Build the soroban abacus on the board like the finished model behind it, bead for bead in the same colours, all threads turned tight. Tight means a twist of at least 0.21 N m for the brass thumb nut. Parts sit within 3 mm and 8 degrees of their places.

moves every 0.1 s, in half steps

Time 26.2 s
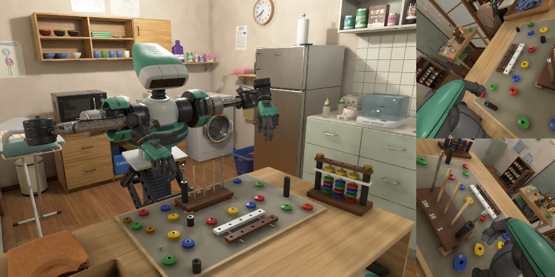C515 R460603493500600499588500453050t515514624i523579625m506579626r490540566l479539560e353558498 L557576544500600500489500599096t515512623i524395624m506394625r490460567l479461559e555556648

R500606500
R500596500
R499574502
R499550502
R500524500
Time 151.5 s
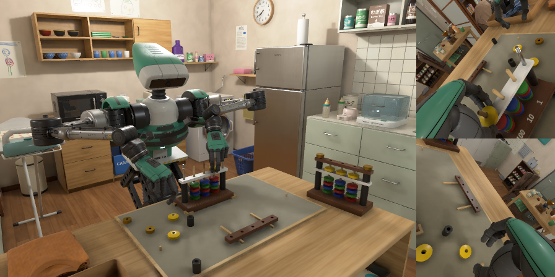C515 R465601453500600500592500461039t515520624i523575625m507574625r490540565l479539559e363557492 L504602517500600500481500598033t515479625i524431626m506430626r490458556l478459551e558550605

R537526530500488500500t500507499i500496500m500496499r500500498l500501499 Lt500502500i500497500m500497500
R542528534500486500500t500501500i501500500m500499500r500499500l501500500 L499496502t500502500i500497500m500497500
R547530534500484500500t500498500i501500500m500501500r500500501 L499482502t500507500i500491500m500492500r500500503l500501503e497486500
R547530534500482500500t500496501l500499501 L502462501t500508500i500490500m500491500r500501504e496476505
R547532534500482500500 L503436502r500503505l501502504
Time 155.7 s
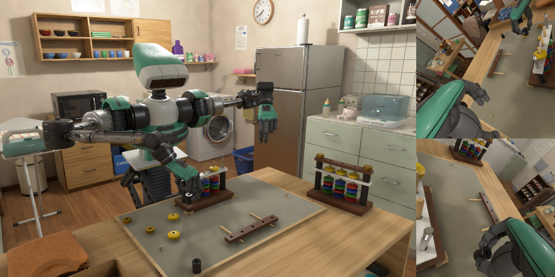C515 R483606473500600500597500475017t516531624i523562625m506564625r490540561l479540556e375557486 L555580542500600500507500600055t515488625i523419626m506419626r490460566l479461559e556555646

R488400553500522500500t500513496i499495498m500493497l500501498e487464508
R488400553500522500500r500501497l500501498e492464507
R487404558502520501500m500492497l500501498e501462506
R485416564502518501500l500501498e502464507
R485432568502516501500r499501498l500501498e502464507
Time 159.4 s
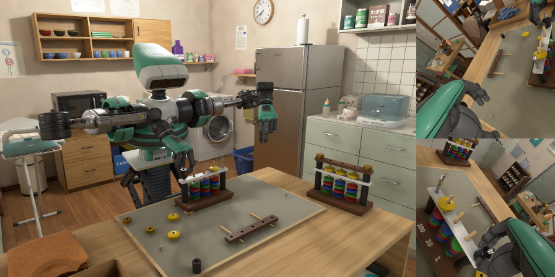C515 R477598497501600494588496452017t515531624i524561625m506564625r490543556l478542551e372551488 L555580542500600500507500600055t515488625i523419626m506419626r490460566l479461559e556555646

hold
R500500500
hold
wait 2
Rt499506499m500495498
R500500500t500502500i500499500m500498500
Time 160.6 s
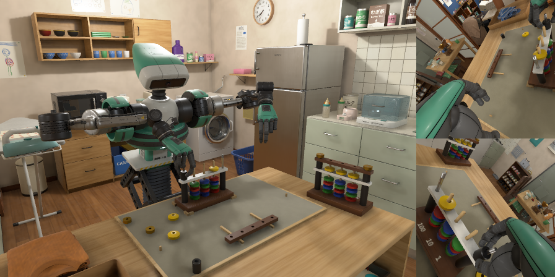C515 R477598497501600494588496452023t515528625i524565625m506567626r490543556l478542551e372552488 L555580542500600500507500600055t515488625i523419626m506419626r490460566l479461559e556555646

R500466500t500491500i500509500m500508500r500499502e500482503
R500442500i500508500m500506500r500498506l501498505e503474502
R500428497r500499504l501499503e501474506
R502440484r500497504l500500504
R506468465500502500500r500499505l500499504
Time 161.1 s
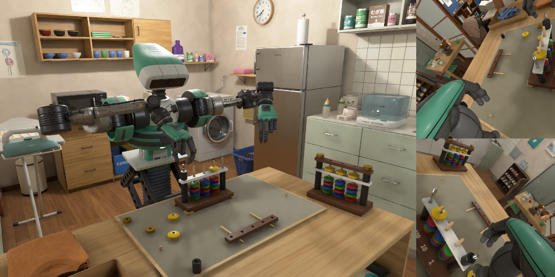C515 R478585495502600494588496452039t515520625i524574625m506574626r490540562l478540556e372547489 L555580542500600500507500600055t515488625i523419626m506419626r490460566l479461559e556555646

R511502434502504501500
R515526412502504501500l501499503
R518538399502504501500r500500502
R518540394500506500500r500500501e513516492
R518540391501508498500e519514491
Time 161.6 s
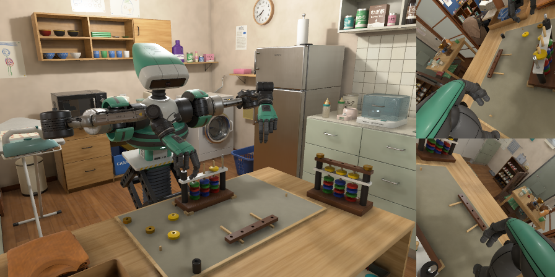C515 R481590475500600496586498449039t515520625i524574625m506574626r490540566l479539559e375550487 L555580542500600500507500600055t515488625i523419626m506419626r490460566l479461559e556555647

R518540391501508498500e524514491
R518542391503506500500e530512490
R519540393500506500500
R519544393500508500500
R519542393500508500500
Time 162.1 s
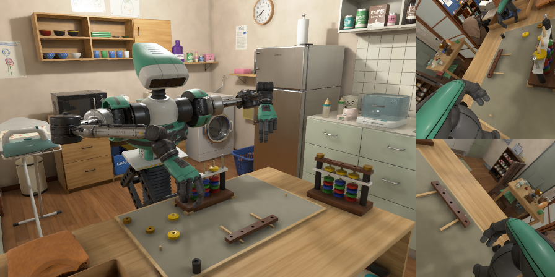C515 R486601449500600498583499444039t515520625i524574625m506574626r490540566l479539559e383553485 L555580542501600500507500600055t515488625i523419626m506419626r490460566l479461559e556555647

R519540390501508498500 L500500500
R518540391501506498500
R518542391501506498500
R518542394500506500500
R518542409500506500500
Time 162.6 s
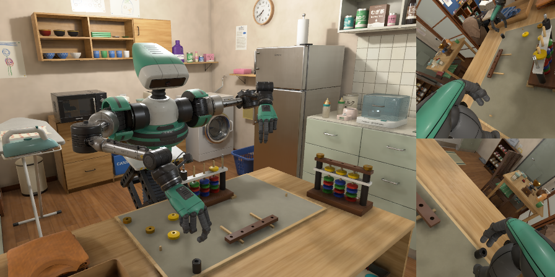C515 R491612420500600501579501439039t515520625i524574625m506574626r490540566l479539559e400560483 L555580542501600500507500600055t515488625i523419626m506419626r490460566l479461559e556555647

R513544428
R508544459
R503538482497502500500
R501524498
hold
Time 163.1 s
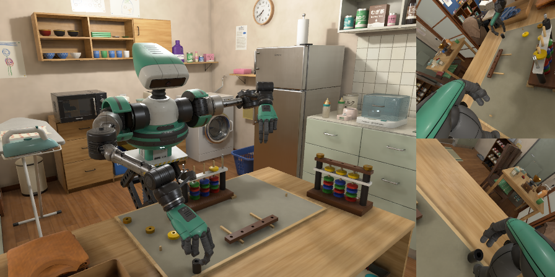C515 R492620412499600500578501438039t515520625i524574625m506574626r490540566l479539559e412566484 L555580542500600500507500600055t515488625i523419626m506419626r490460566l479461559e556555647

hold
hold
R500514500t500505500i500495500m500494500e501500498
R501530498e506508502
R501534498t500505500i500495500e508512503
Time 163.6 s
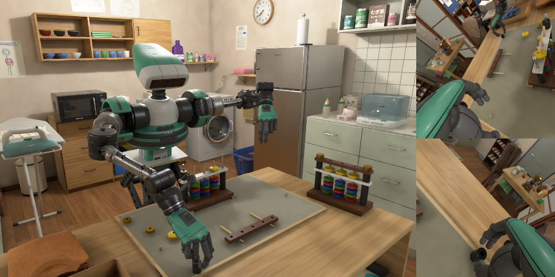C515 R492624412499600500578500438030t515524625i524569625m506569626r490540566l479539559e412567484 L555580542500600500507500600055t515488625i523419626m506419626r490460566l479461559e556555647

R503526500t500505500i500495500m500494500
R500514503t500504500i500495500m500494500
Rt500504500i500495500m500494500
Rt500505500i500495500m500494500
Rt499500500i500495500m500499500
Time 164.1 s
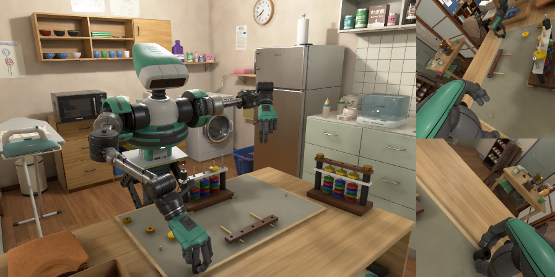C515 R492627412500600500578500438020t515528625i524563625m506563626r490540566l479539559e413568484 L555580542500600500507500600055t515488625i523419626m506419626r490460566l479461559e556555647

Ri500495500
Rt500500499i500495500m500500499
Rt500503499i500498500m500498499
R500496500t501509498i499498499m500495498r500500499
R500482500t501512497i499497498m500494498r500500497l500500497
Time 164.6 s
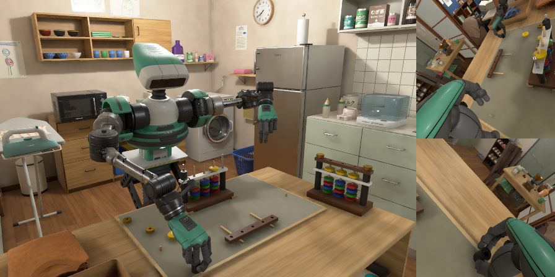C515 R492626412499600500578500438018t515528624i524559626m506562626r490540566l479539559e413568484 L555580542500600500507500600055t515488625i523419626m506419626r490460566l479461559e556555647

R501466506l501500497
R506454529t501512497i499495498m500494498r500500497
R511452560501498498500t501511498r500500497l501501497
R516452586501496498500
R519454603500494500500t501512497m499493497r500500497e449462495
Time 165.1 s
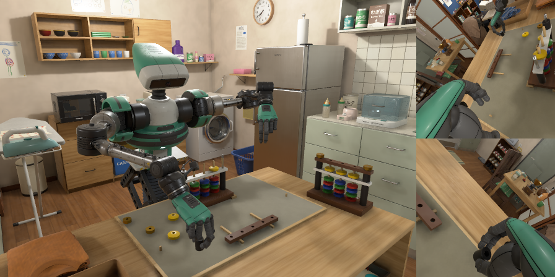C515 R495616425500600500579500439017t515529625i524559625m507562626r490540561l479540555e404562483 L555580542500600500507500600055t515488625i523419626m506419626r490460566l479461559e556555647

R521454610500494500500t501514496i499494498m499492497r500500497l500500498e460462498
R521454613t501515496i499493498l500500498e467466501
R521456613503496500500r500501497l500500498e476472502
R521456613502494501500l500501498e486474502
R519456609502494501500i498494498m500491496e493474502
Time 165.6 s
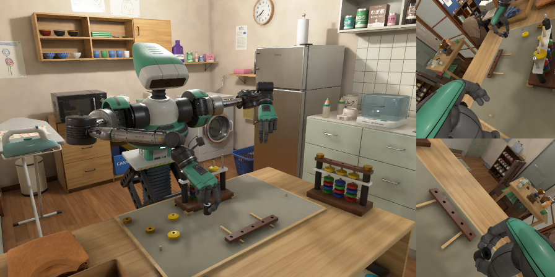C515 R500605452500600499582499442016t515530624i524559625m506562626r490541557l479540552e396554483 L555580542500600500507500600055t515488625i523419626m506419626r490460566l479461559e556555647

R521456610502494501500e500476503
R521454610500494500500r499501499l500501499e506470505
R521456613502492501500
R523454611
R521456610503494500500r500502499
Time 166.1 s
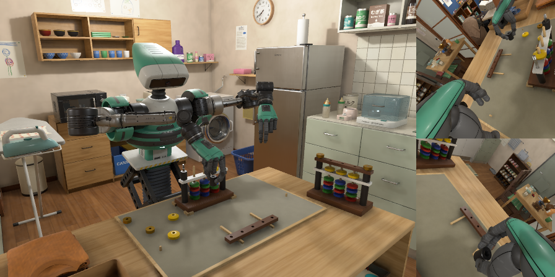C515 R505595477500600500584500446016t515530624i524559625m506562625r490541556l478542551e398547484 L555580542500600500507500600055t515488625i523419626m506419626r490460566l479461559e556555647

R522456608501494498500
R521456607500494500500e536468509
R521456610502494501500e544462515
R520456611502494501500e547460517
R521456610
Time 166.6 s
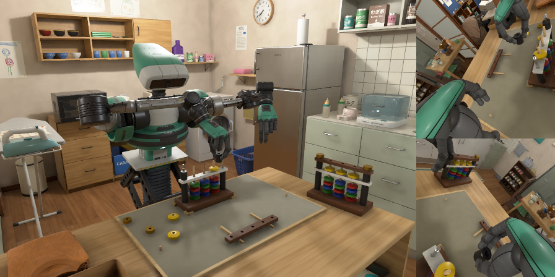C515 R510585504500600500587500450016t515530624i524559625m506562625r490543555l478542550e407539487 L555580542500600500507500600055t515488625i523419626m506419626r490460566l479461559e556555646

R519460603500496500500
R516470586500496500500
R513484567
R506506539t500513496i499495498m500492497
R503520517t500510498i499496499m500493498
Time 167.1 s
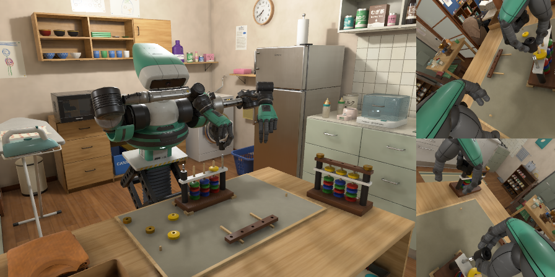C515 R514579523500600499588500452016t515530624i524559625m506562625r490543555l478542550e418534491 L555580542500600500507500600055t515488625i523419626m506419626r490460566l479461559e556555646

R500520503t500510497
Rm499493497
hold
R500500500500498500500
hold
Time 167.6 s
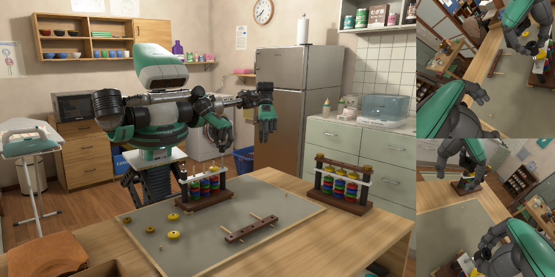C515 R514582524500600500588500453016t515529624i523559625m506562625r490543555l478542550e418535491 L555580542500600500507500600055t515488625i523419626m506419626r490460566l479461559e556556647

hold
hold
R500500500
R502504501
R503510502
R502512501
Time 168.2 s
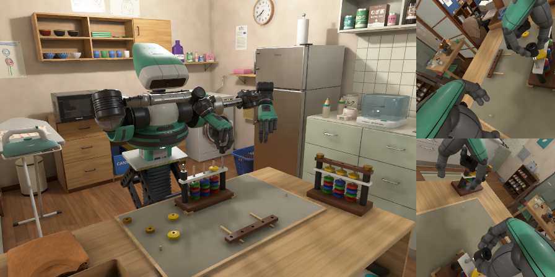C515 R514583524500600500588500453016t515529624i523559625m506562625r490543555l478542550e419536490 L555580542500600500507500600055t515488625i523419626m506419626r490460566l479461559e556556647

R500510500
R500508500
R500510500e499494502
R500510500e498500499
R499510502
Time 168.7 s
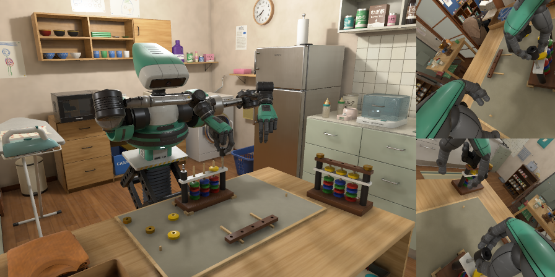C515 R514586524500600500588500453016t515529624i523559625m506562625r490543555l478542550e419536490 L555580542500600500507500600055t515488625i523419626m506419626r490460566l479461559e556555647

R499510502
R500510500
R500510500
R500508500
hold
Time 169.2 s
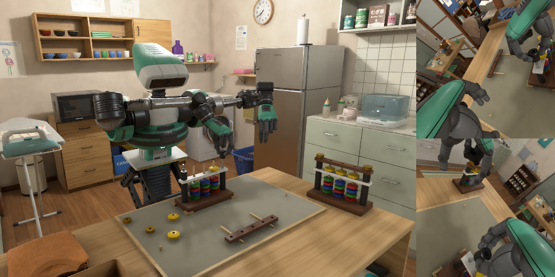C515 R514588524500600500588500453016t515529624i523559625m506562625r490543555l478542550e419537490 L555580542500600500507500600055t515488625i523419626m506419626r490460566l479461559e556555647

hold
hold
R499522502
R499542502
R499552502e505516496
R500542500
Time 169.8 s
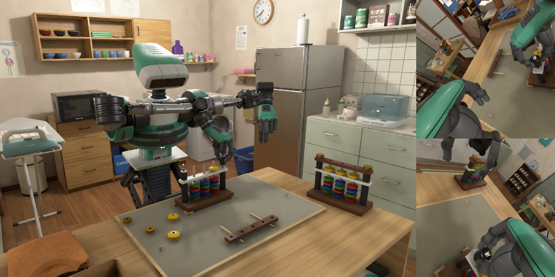C515 R514595524500600500588500453016t515529624i523559625m506562625r490543555l478542550e420540489 L555580542500600500507500600055t515488625i523419626m506419626r490460566l479461559e556555647

R500524500
Rt499510497
R499500502
hold
hold
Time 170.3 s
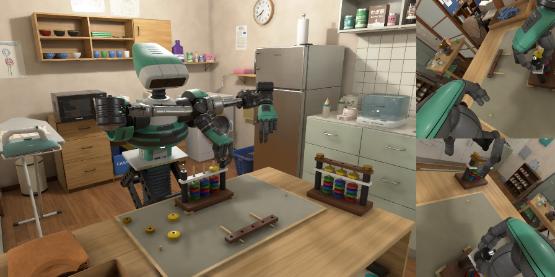C515 R514598524500600499588500453016t514529624i523559625m506562625r490543555l478542550e420541489 L555580542500600500507500600055t515488625i523419626m506419626r490460566l479461559e556555647

R500502500t500505499i500498499m500496498
Rt501500500i500501500m500499500
Rt500499500m500501500
Rt500499500i500502500m500502500
Rt500498500i500502500m500502500
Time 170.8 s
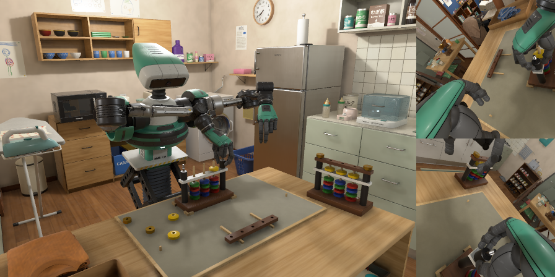C515 R514598524500600500588500453020t514527624i524560625m506564626r490543555l478542550e420541489 L555580542500600500507500600055t515488625i523419626m506419626r490460566l479461559e556555647

R500496500t500497500i500503500m500503500
R498484499t500492500i500511500m500508500r500498504l500499503
R498464499t501488500i500516500m500513500r500499503
R498432499t501489500i500515500m500513500r500498507l501498506
R495410496t501494500r500499504l500499503e486462509
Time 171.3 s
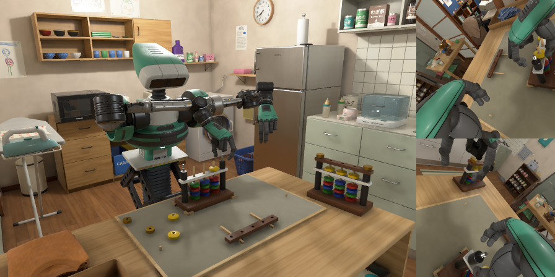C515 R514589523500600500588500453047t515515624i524577625m506578626r490541561l478540555e419539489 L555580542500600500507500600055t515488625i523419626m506419626r490460566l479461559e556555647

R478416479i500504500m501503500
R459438458500498500500r500500502l500500502
R437466434r500500502
R425486420500498500500r500500502
R417500414500498500500r500500502l501500502e389526485
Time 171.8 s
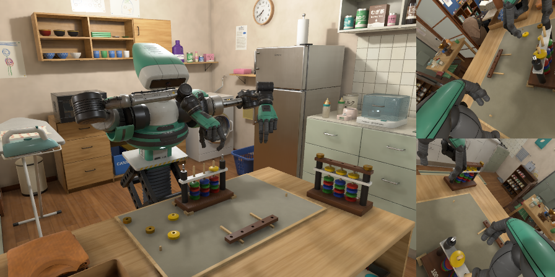C515 R501578510501600500589499454050t515514624i524579625m507579626r490541564l478540558e403537487 L555580542500600500507500600055t515488625i523419626m506419626r490460566l479461559e556555647

R417504417500496500500r500500502e392526495
R419512418499496502500
R422526420499496502500
R426550425
R434568431500496500500
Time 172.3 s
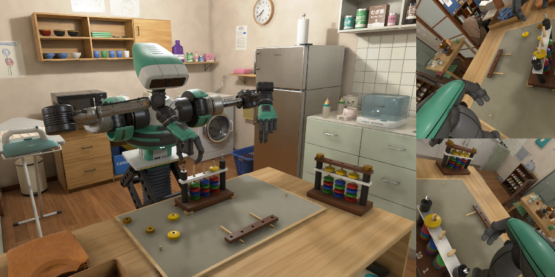C515 R482585490500600500590500457050t515514624i524579625m507579626r490541566l479539559e377546487 L555580542500600500507500600055t515488625i523419626m506419626r490460566l479461559e556555647

R445584442
R453594453500496500500
R458600459e455536517
R461602462499498502500e464530516
R471600469499498502500e477526511
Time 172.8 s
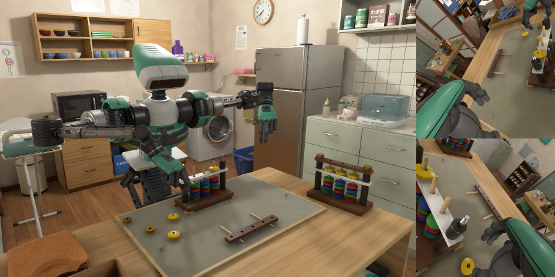C515 R470609479500600500591500459050t515514624i524579625m507579626r490541566l479539559e364557491 L555580542500600500507500600055t515488625i523419626m506419626r490460566l479461559e556556646

R480592480500498500500
R489574492
R497552498
R500526500
hold
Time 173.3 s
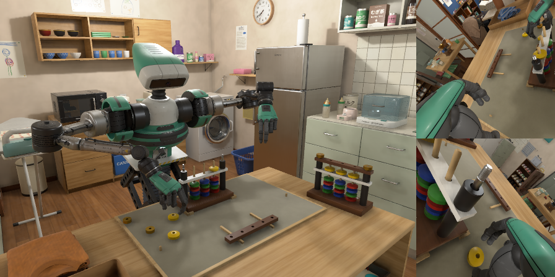C515 R469624477500600500592500460050t515514624i524579625m507579626r490541566l479539559e362561492 L555580542500600500507500600055t515488625i523419626m506419626r490460566l479461559e556555647

hold
hold
R502516501t500505500i500495500m500494500
R502532501
R502538501t500505500i500495500m500494500
R500528500t500504500i500495500m500494500
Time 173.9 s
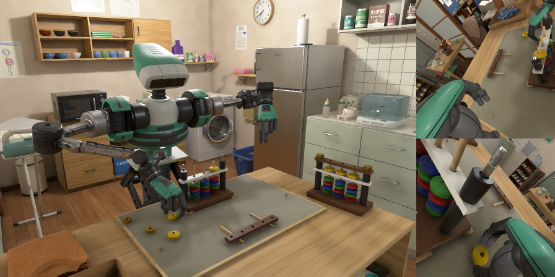C515 R469628477500600500592500460040t515519624i524574625m507573626r490541566l479539559e363563492 L555580542500600500507500600055t515488625i523419626m506419626r490460566l479461559e556555647

Rt500504500i500495500m500494500
R499504502500498500500t500504500i500495500m500494500
Rt500499500i500495500m500499499
Rt500499500i500495500
R500500500i500495500
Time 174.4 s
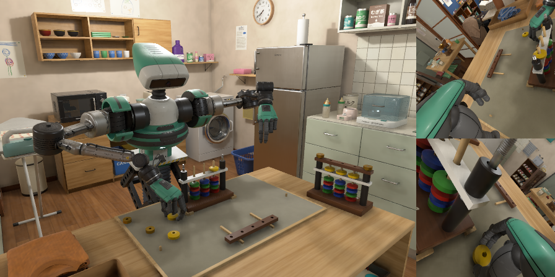C515 R469630477500600500592500461034t515519625i524568626m507569625r490541566l479539559e363563491 L555580542500600500507500600055t515488625i523419626m506419626r490460566l479461559e556555647

R500498500t500506499i500499499m500497499
R500484500t501512498i499498499m500494499r500500498l500500498
R502464501t501516497i499496499m499493499r500500497
R505434506500502500500t501512498i499496499m499494499l501500497
R512410514t501510498r500500497e501472498
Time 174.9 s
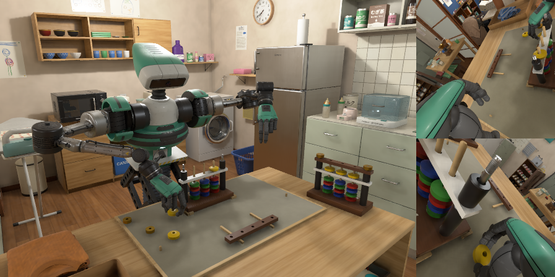C515 R469624478500600500592500460031t515522624i524568626m506568626r490541563l479539557e363562492 L555580542500600500507500600055t515488625i523419626m506419626r490460566l479461559e556555647

R517396520500504500500m500494498r500500497l501501498e508466496
R521390523t500511498i500495499l500500498
R521386525500504500500t500510498r500500497l500500498
R520388527500504500500l500500498
R527394535500504500500r500501497l500501498
